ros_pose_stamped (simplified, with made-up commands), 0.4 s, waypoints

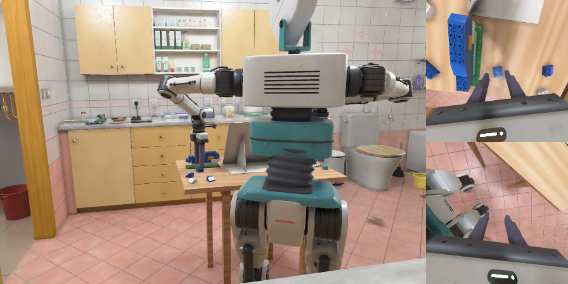R 259 -101 145, 0 0 -100, 83 -56 0, 46. L 425 490 50, 0 0 -100, -71 -70 0, 46. Base. Camera -1065 -57 475, 94 29 -19, 30 -95 -1
right_pose: {position: {x: 0.2591, y: -0.1007, z: 0.1451}, orientation: {x: 0.882, y: 0.472, z: 0.001, w: 0.000}}
right_gripper: {position: 0.0461}
left_pose: {position: {x: 0.4255, y: 0.4903, z: 0.0499}, orientation: {x: -0.923, y: 0.385, z: 0.001, w: 0.002}}
left_gripper: {position: 0.0461}
base: {forward: 0.0000, left: 0.0000, turn_left: 0.000}

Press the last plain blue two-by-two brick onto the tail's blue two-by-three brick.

right_pose: {position: {x: 0.2588, y: -0.1009, z: 0.1451}, orientation: {x: 0.882, y: 0.472, z: 0.001, w: 0.000}}
left_pose: {position: {x: 0.4237, y: 0.4889, z: 0.0328}, orientation: {x: -0.923, y: 0.385, z: 0.001, w: 0.002}}
